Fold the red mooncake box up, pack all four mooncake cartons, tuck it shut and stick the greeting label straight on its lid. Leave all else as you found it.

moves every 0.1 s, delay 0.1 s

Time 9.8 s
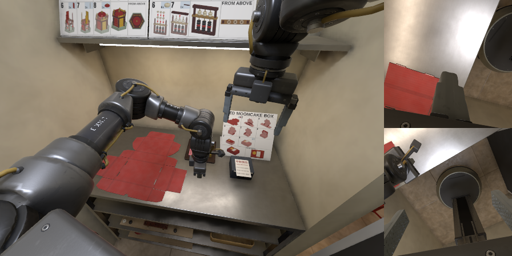C538 R536556325500600500590500457110e559475258 L509648351500600500490500400000e454554357 E525538

hold
B494500505
B482500516
B466499531
R494497494 L495497495 B453498544
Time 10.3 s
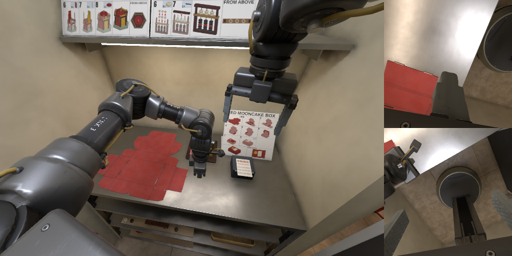C538 R536557325500600499590500457110e558475256 L508648350500600499490499400000e452554355 E525538

L493496494501499499500 B444497552
B442497553
B444497550
B452498542
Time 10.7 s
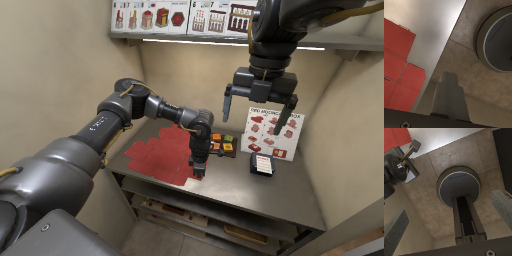C538 R536556325500600500590500457110e560475258 L509648351500600500491500400000e454554357 E525538

B466499529
L507504505 B482500515
R506503506 L505503504 B500500508
B515500512
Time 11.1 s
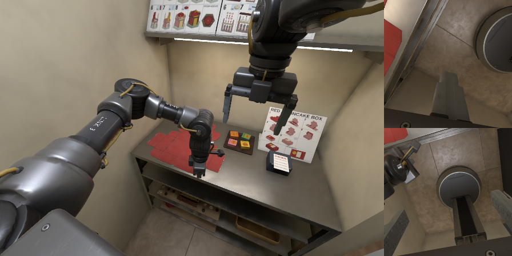C538 R536556326500600500590500457110e560475259 L509647351501600501491501400000e454554359 E525538

B529500523
R500501505 B541501534
B552502543
L499502504 B559502548
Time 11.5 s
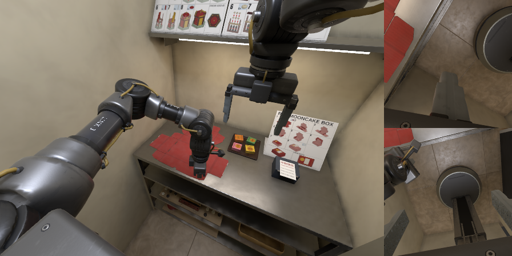C538 R536556326500600500590500457110e559475259 L509647351500600501491501400000e454554358 E525538

B565503550
R500501502 B565503552
L499500500 B563503550
B557502545
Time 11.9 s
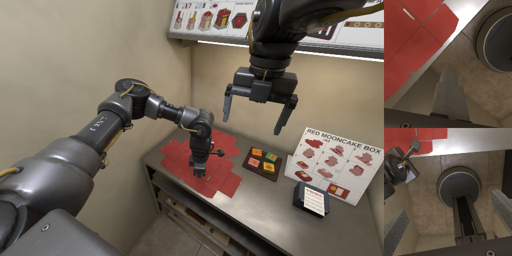C538 R536557325500600500590500457110e559475257 L508648350500600500491500400000e453554356 E525538

B548502537
B537501530
L500498496 B525501519
B510500507
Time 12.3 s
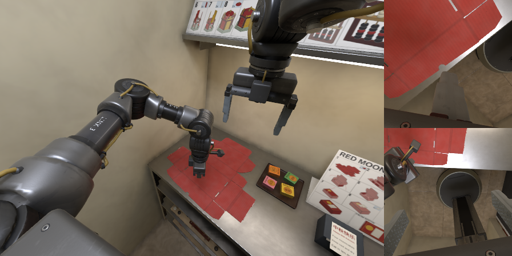C538 R536557325500600499590500457110e559475257 L508648350500600500491500400000e453554356 E525538

hold
hold
R500498496
hold
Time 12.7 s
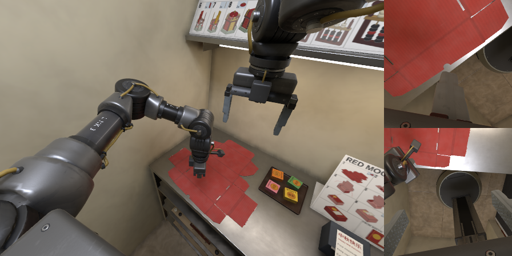C538 R536556326500600500590500457110e559475258 L508648351500600500491500400000e454554357 E525538

hold
L501501502
hold
hold
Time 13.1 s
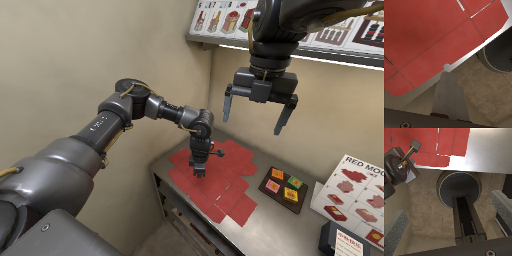C538 R536557325500600500590500457110e559475257 L508648350500600500491500400000e454554356 E525538

hold
hold
R500500501500520500460
R500500501500540500460
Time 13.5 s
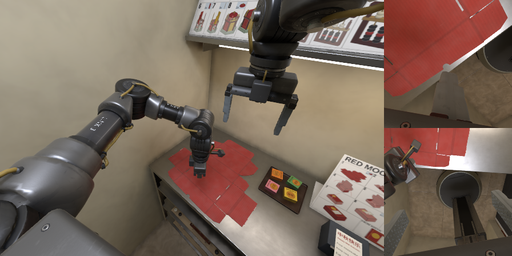C538 R536556326500600500590500457110e559475258 L509648351500600500491500400000e454554357 E525538

R500500501500553500460e514507511
R500500500500554500460
R501500499500555500460
R501500499500554500460
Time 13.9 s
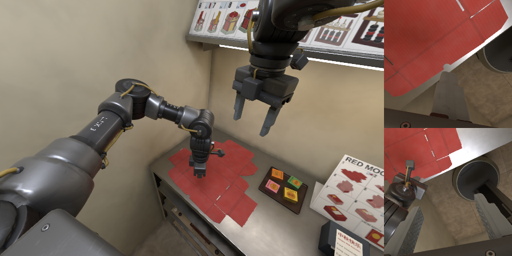C538 R536556326500600500551500414061e563477261 L509648350500600500491500400000e454554357 E525538

R500500500500554500460
R500500500500554500467
R500500499500554500500
R500500500500554500500
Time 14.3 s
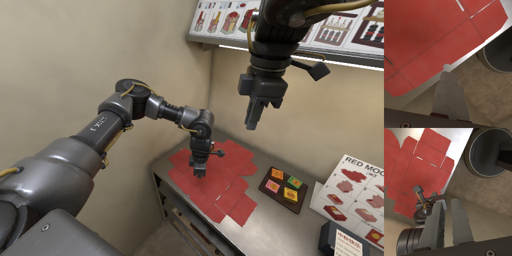C538 R536556325500600500481500402004e567480264 L509648350500600500491500400000e454554357 E525538

R500500500500554500500
R500500500500554500500
R500500499500554500500e503506506
R500500500500555500500
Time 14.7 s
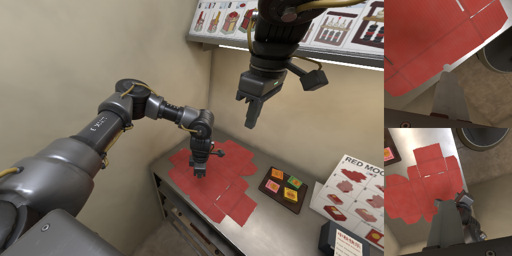C538 R536556326500600500422500438000e569483268 L509648350500600500491500400000e454554357 E525538

R500500499500555500500e499501501
R500500499500555500500e498498499
R500500499500554500500e498498498
R501502499500552500500e501500501
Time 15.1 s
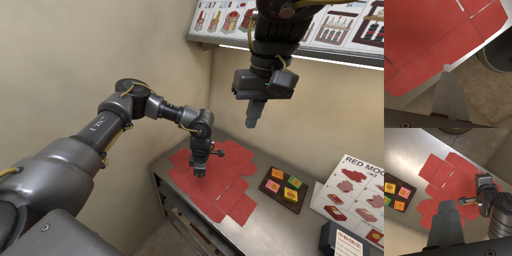C538 R536556325500600500400500506000e570484269 L509648350500600500491500400000e454554357 E525538

R507513498500542500500
R515526497500531500500
R521536496500523500500
R523537495500521500500
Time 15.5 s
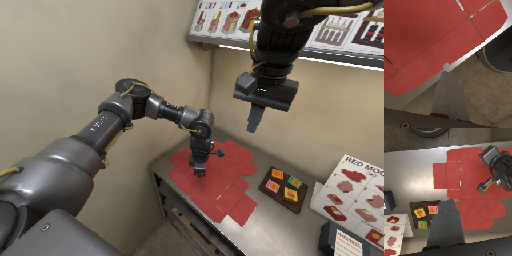C538 R539561325500600500419500559000e575486271 L509648351500600500491500400000e454554357 E525538

R522537495500521500500
R520536494500521500500
R520537495500521500500e528522508
R520536495500521500500e526521506
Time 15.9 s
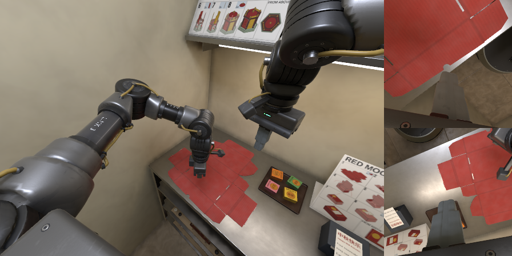C538 R546575323500600500439500579000e587495275 L508648350500600500491500400000e453554357 E525538

R521537495500521500500
R521536495500521500500
R522536495500521500500
R521536495500521500500
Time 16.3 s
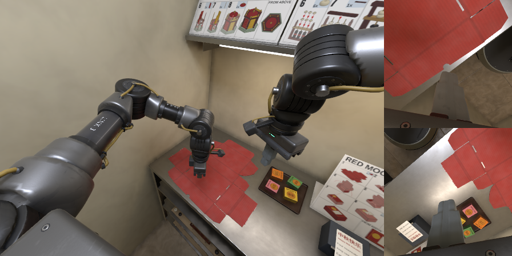C538 R554589321500600500463500593000e597504278 L509648350500600500491500400000e454554357 E525538

R521537494500521500500
R520536495500520500500
R521537495500521500500
R521537495500521500500e519524501
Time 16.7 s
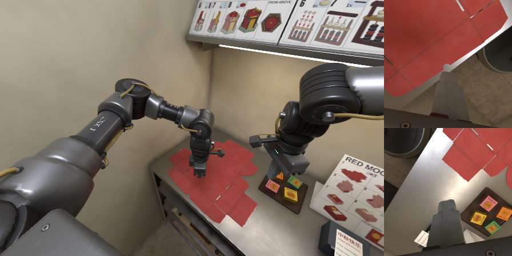C538 R562603319500600500490500600000e606514280 L509648350500600500491500400000e454554357 E525538

R521537495500521500500
R521535495500520500500
R520536495500521500500
R520536495500521500500
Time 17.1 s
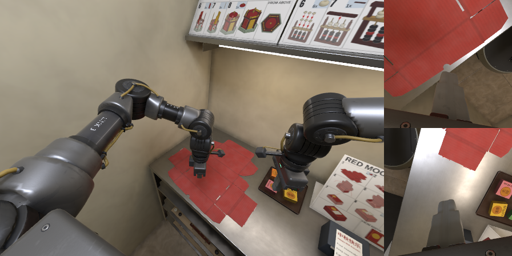C538 R570618317500600500518500598000e613524280 L509648350500600500491500400000e454554357 E525538

R521537495500521500500
R521536495501521500500
R521536495501521500500
R520536495500520500500
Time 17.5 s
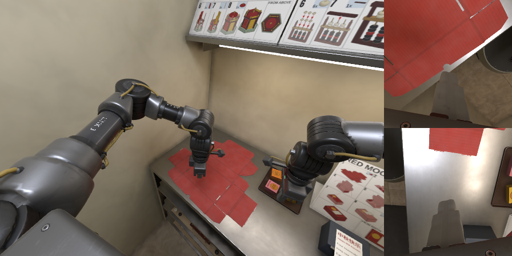C538 R578632316500600500545500589000e619536279 L509648350500600500491500400000e454554357 E525538

R521537495500521500500
R520535495500520499500
R513523497500513499500
hold
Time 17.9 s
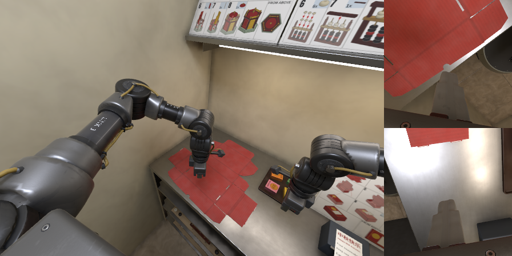C538 R586646314500600500568500574000e625547277 L509648350500600500491500400000e454554357 E525538

R500501500501501500500
hold
hold
hold
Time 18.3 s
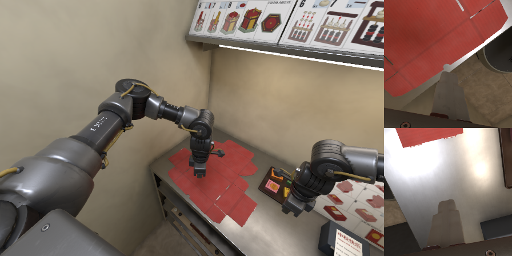C538 R588648313500600500571500570000e626549276 L509648350500600500491500400000e454554357 E525538

E491506
E468521
E437540
E414555
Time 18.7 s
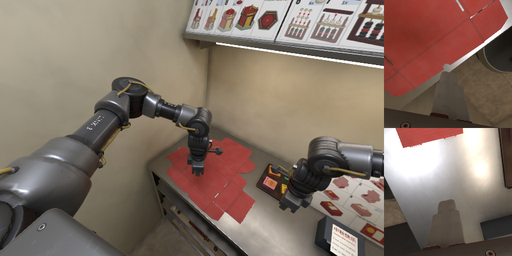C539 R585648317500600500569500573000e624549281 L504648351500600500495500400000e449553355 E523540

E410557
E430545
hold
hold
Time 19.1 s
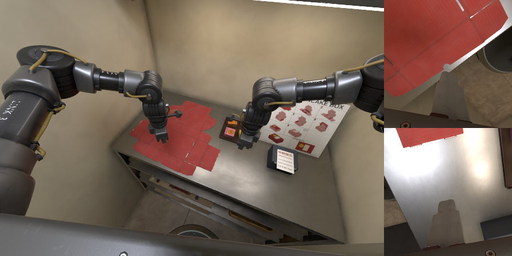C552 R551644343500600500540500592000e600545322 L464644348500600500529500404000e410550334 E504552

hold
hold
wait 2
R499501502 L497501501500501500500
R491508510502500499500 L483508507500506502500
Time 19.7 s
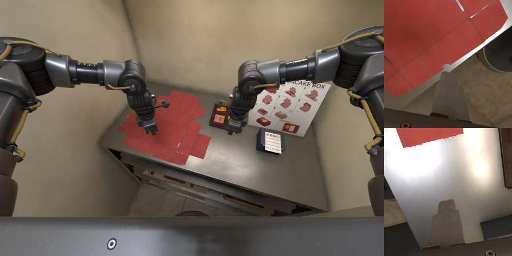C554 R544643346500600500534500594000e594544329 L457643346500600500535500406000e404549329 E500554

R482516519504500498500 L466517515500512505500
R475522525505500498500 L454523520500516506500
R473523528506500498500 L450524522500517507500
R474524528506500498500 L451524521500517507500
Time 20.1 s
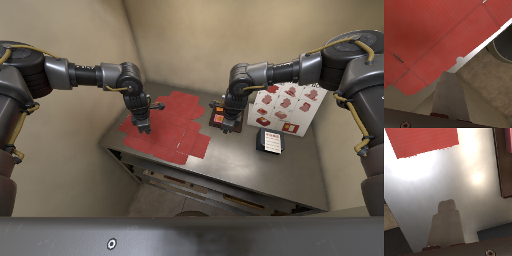C554 R538648352502600504534496594000e586548331 L446648351495600500522501403000e401551328 E500554

R475523527507500498500 L453522521500517507500e494506497
R476523526507500498500 L454522520500517507500e495506497
R476522527507500498500 L453522521501518507500e494509497
R475523527507500498500 L453523520501517506500e490518495
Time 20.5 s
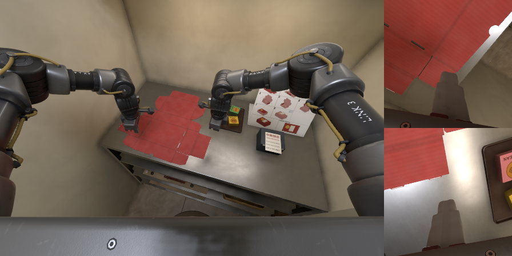C554 R529657363504599512534487593000e572556333 L428657359487599502500502400000e398554326 E500554

R474523527506500498500 L452523521501517506500e491519495
R474523527506500498500 L453523520500517506500e492522494
R477524526506500498500 L455525519500516507500e497521495
R484531519505500498500e467536489 L466532513501512505500e500529496
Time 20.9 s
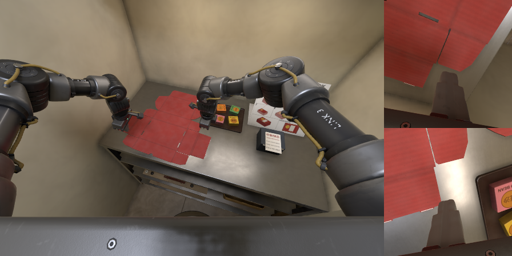C554 R519666373507598519534480592000e557564332 L410666367480598506477501403000e396560324 E500554

R492536512504500499500e477540487 L479536508501508503500e502532496
R499528505e489529491 L491526503e502525496
Re497512496 L498511501
L501501500
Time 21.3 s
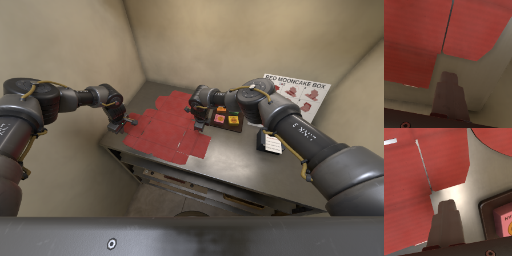C554 R515678378509597523533475591000e547576328 L400678370476597508465499406000e396571322 E500554

hold
hold
hold
hold
